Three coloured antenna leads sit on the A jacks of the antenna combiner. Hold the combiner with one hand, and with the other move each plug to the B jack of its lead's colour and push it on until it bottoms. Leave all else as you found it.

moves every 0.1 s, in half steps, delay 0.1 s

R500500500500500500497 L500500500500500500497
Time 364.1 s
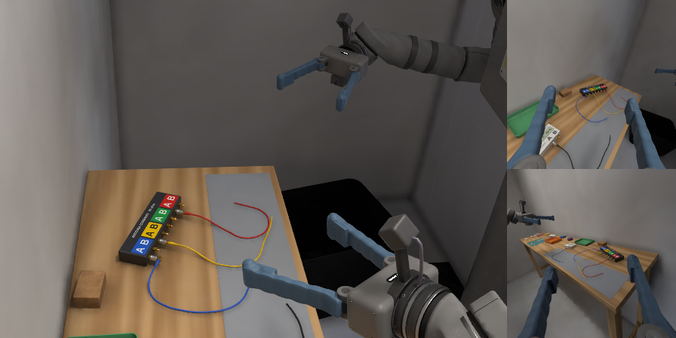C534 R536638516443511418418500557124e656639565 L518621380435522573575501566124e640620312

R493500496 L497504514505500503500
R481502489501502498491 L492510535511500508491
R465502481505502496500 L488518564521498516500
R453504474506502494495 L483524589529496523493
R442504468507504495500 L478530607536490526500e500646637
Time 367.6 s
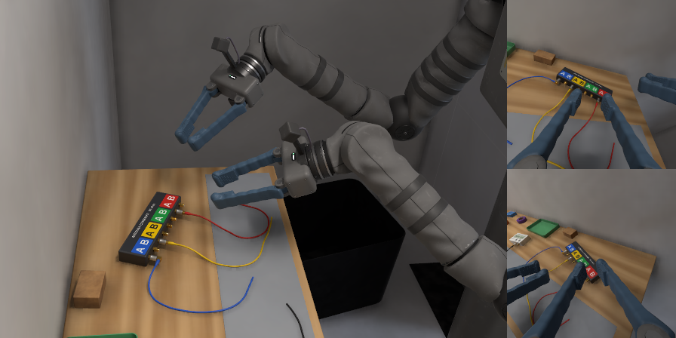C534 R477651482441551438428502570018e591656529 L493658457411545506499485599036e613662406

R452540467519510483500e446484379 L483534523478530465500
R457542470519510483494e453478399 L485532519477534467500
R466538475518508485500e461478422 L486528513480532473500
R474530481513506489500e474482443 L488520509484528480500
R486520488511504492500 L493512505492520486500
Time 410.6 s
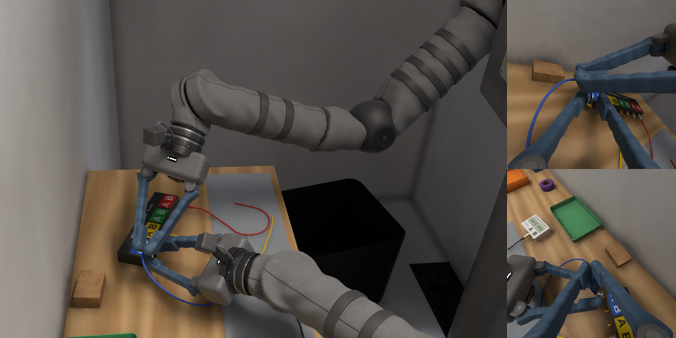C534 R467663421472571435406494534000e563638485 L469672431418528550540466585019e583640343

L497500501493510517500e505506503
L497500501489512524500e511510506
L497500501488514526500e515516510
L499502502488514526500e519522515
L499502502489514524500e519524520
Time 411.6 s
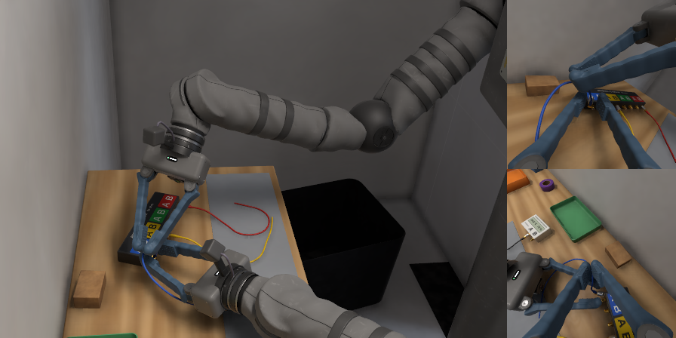C534 R467663421472571435406494534000e563638485 L468672431420516558556484582019e587644346

hold
L501500498
L501500498500500500481
L502500496
hold
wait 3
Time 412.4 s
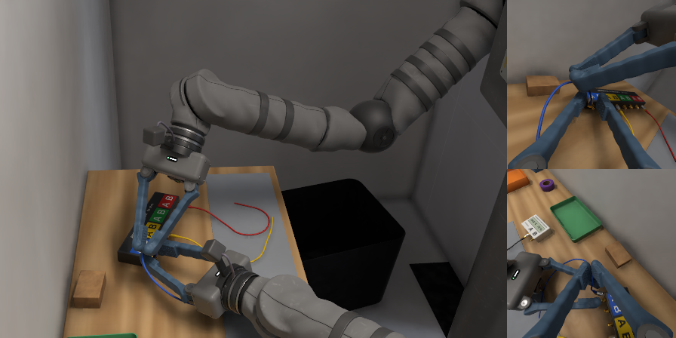C534 R467663421472571435406494534000e563638485 L469672431420516558556484582019e588644346

hold
hold
hold
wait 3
R500500500500500500510
hold
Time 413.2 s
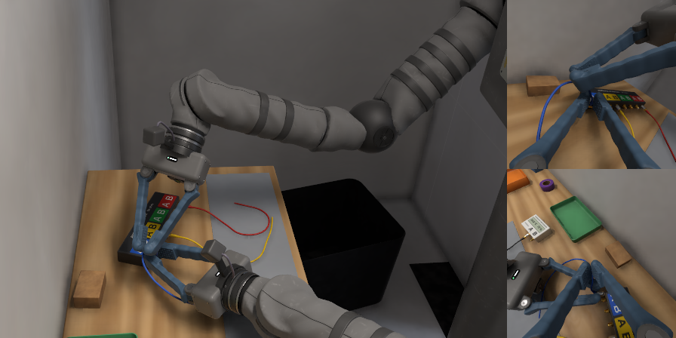C534 R467663421472571435406494534000e563638485 L469672431420516558556484582006e588644346

hold
hold
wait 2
R502490505
R506472515
R506462526498506499500 L502498505498498499500
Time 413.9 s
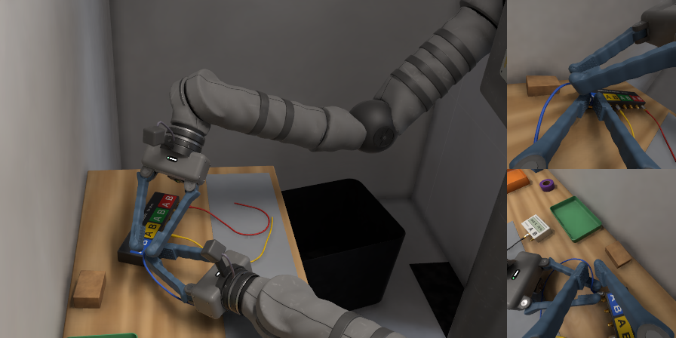C534 R467663421472571435406494534010e563638485 L469672431420516558556484582006e588644346

R504464534498514499500 L506500510495494493500
R496478545496524498500 L510502515491488488500e458456472
R486490559494534499500 L514508517487484482500e442442468
R477504572494538499500 L514510519486482481500e437440477
R469520581494542499500 L515512518483480477500e435444489
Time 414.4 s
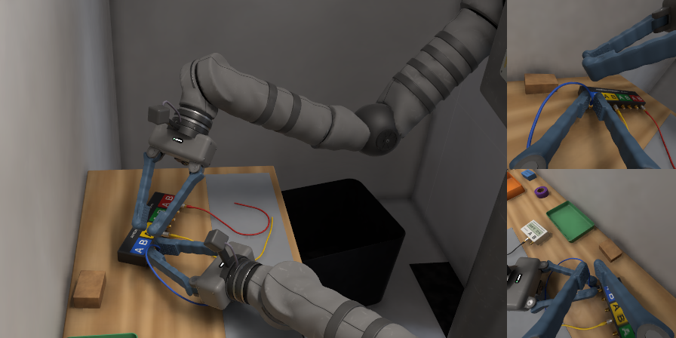C534 R467657428466570437410495543010e566640486 L470672433418521553551485585006e583640343

R464536583494542499500 L514512517483480477500
R464554578494542499500 L512514516481480476500
R470564563494540499500 L509514516481480476500
R479568543494534499500 L507514516481480476500
R487564527496526500500 L506512515483480477500
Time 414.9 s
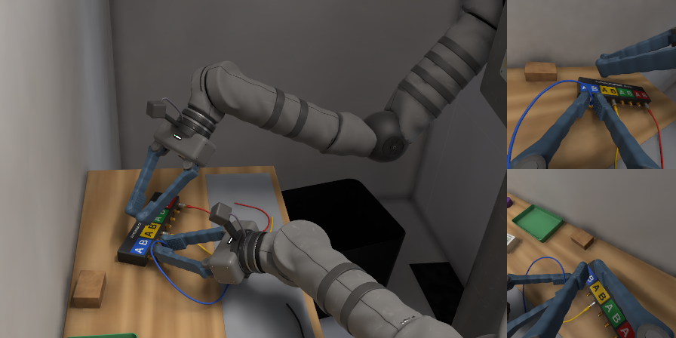C534 R461664442450568446425499566010e572646490 L472674436416538538537488592006e572631343

R493554512e523516508 L504514514483480477500
R499548506 L502514513485482478500
R501544503500504500500 L500510509487484482500
R504542502 L500506504491490488500
L499504502495494493500
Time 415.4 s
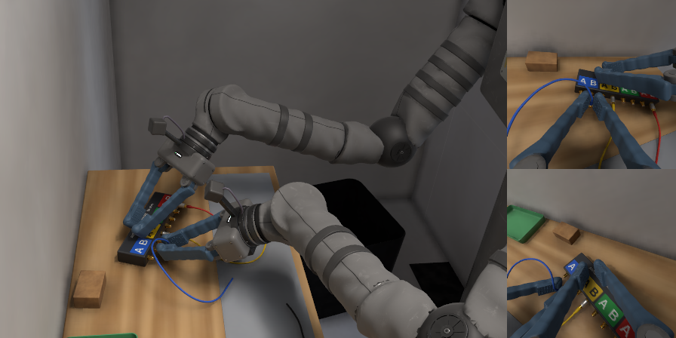C534 R459673445444566450433500575010e576649491 L473676439419553523523493597006e563628351

R505542503
hold
hold
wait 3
L496504500
hold
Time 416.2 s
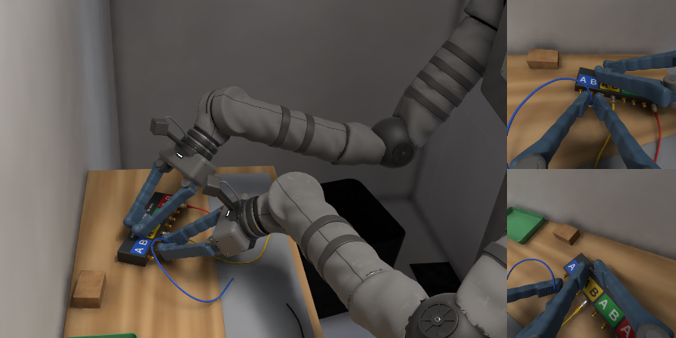C534 R459673446443565450434500575010e576649491 L473677439420556520521495598006e562627352

hold
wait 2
L496502500500498500500
L494502499
L488502500
L483502502
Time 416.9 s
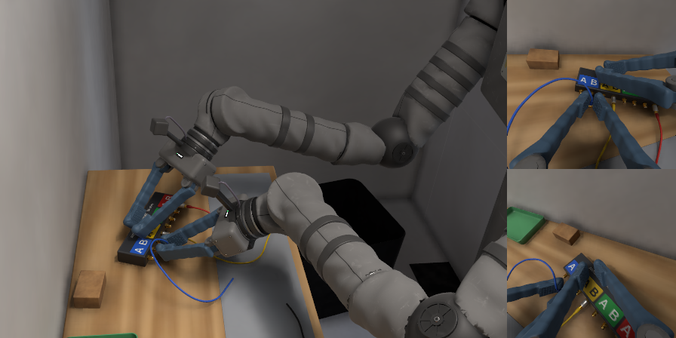C534 R459673446443565450434500575010e576649491 L472677439420556520520495598006e561627353

hold
hold
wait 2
R506542501 L488502500
R509542500 L483502502
L478502502
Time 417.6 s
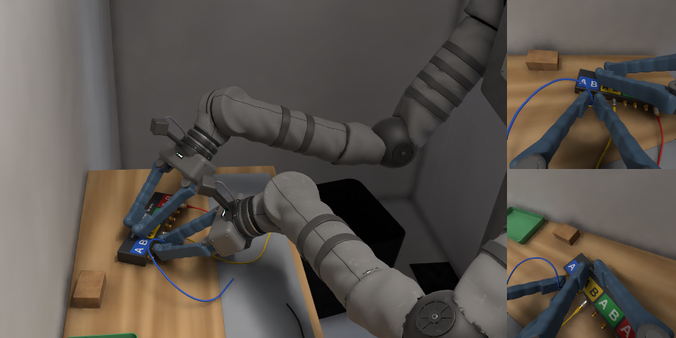C534 R459673446443565450434500575010e576649491 L471677439420557519520495598006e561627353

L476502503501498503500
L476502503
hold
hold
hold
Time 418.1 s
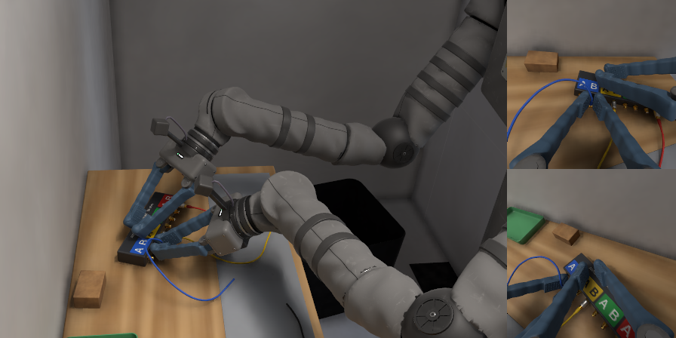C534 R459673446442565450434500575010e577649491 L470677440420557519519494598006e561627354

hold
hold
R506542501 L490502501499500502500e495494502
L500502500500500500500
R504542502 L501502498
L503502499
hold
R505542503
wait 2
L500502500
L500502500498500499510
L500502500498500499508
hold
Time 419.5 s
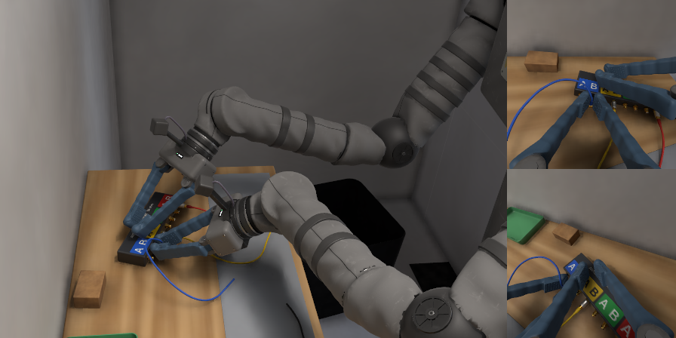C534 R459673446443565450434500575010e577649491 L470677440420556519519495598006e560627354

hold
hold
hold
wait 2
L505500498504502502500
L517498498504504505500
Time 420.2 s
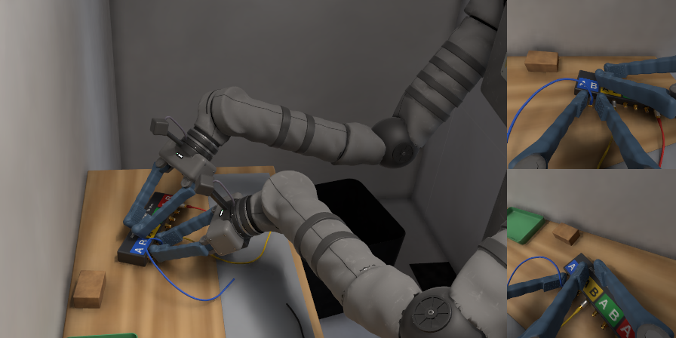C534 R459673446443565450434500575010e577649491 L470677440420556519519495598014e560627354

L533498498504504505500
L547494501504506502500
R504536502 L558490511499504497500
R504526502 L566484525497504494506e497494496
R502512501 L574478536493502492500e484488507
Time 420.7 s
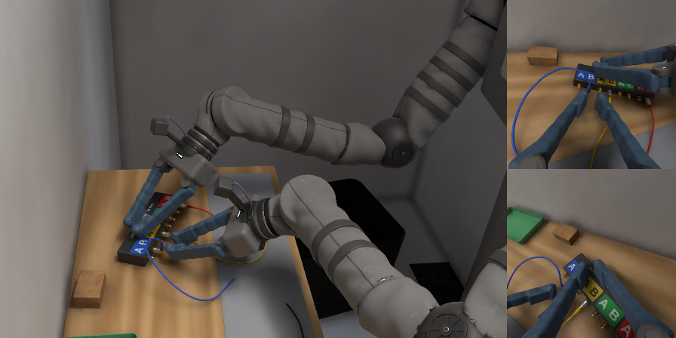C534 R459673446443565450434500575010e576649491 L478676440420555522523494597014e564628350

R501496503505500496529 L577468538490502490526
R505466521 L569456531487500486500
R508436543501500498540 L558446523485500485516
R511410568500500500540 L539446512489500487500
R516408584500500500540e488492500 L526454503492500489500
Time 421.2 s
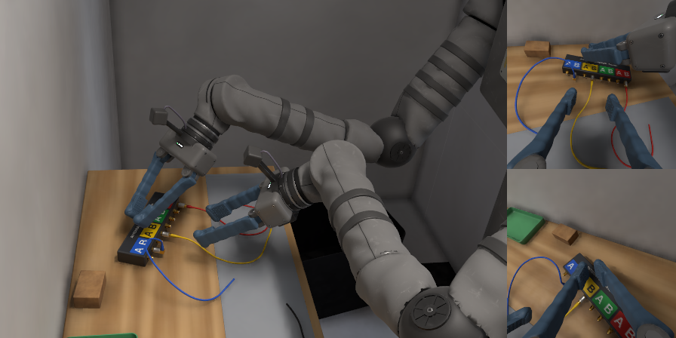C534 R460668449444567451434500575012e576649490 L491668446424562519523499597055e559625352

R515420586500500500540e488490493 L513470501
R514436574500498500525e487488486
R510460553
R505478528 L500498500
hold
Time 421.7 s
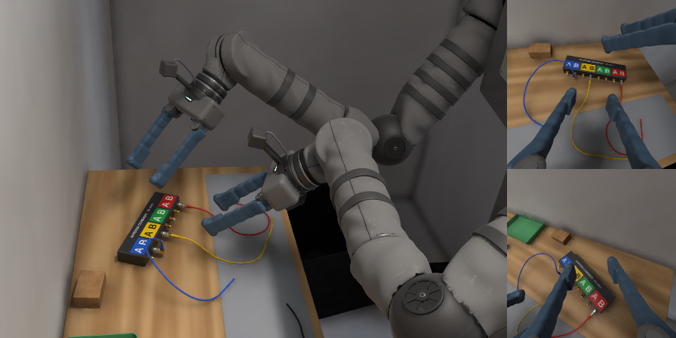C534 R462654463444567451434500575068e574647490 L493663447426565517523500597055e556621353

hold
hold
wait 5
L503498499
hold
hold
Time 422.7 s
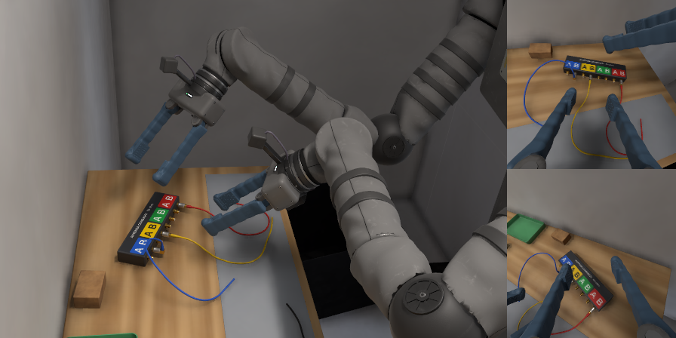C534 R462654464444567451434500575070e573647490 L494663447426566517523500597055e556620353

hold
hold
hold
hold
hold
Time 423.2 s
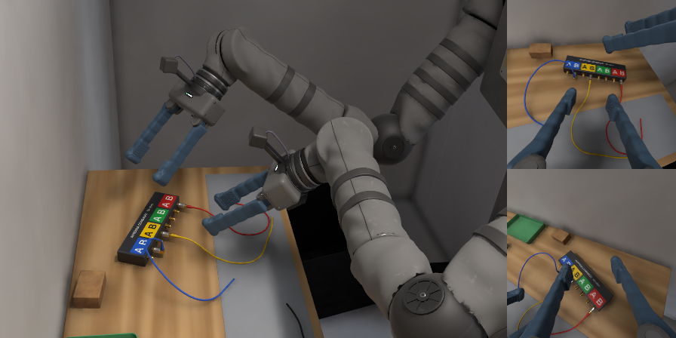C534 R462654464444567451434500575070e573647490 L494663446426565517523500597055e556620353

hold
hold
hold
hold
hold
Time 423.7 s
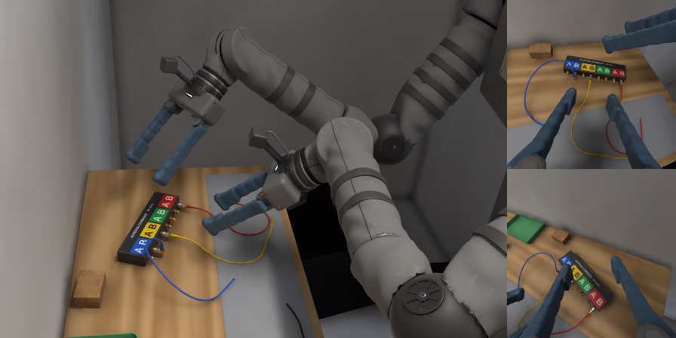C534 R462654464444567451434500575070e573647490 L494663446426565517523500597055e556620353

done
